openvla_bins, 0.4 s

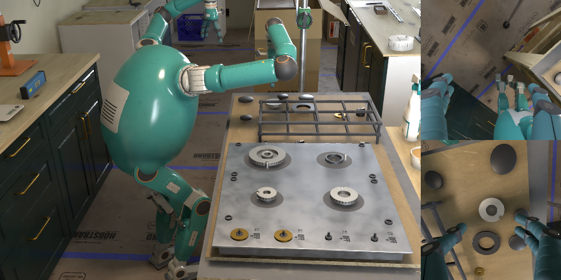R 276 -260 2098, 5 89 45, 26 -45 85, 84, tips 0 -51 145, 12 50 147, -12 50 147. L 9 -511 2407, 5 89 46, 55 36 -76, 126, tips 0 75 145, 12 -74 147, -12 -74 147. Base. Camera 868, -5 -89 -45

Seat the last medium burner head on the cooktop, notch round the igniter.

129 143 136 128 128 128 170 128 128 128 128 128 128 128 128 128 128 128 128 128 128 128 255 128 128 128 128 128 128 128 128 128 128 128 128
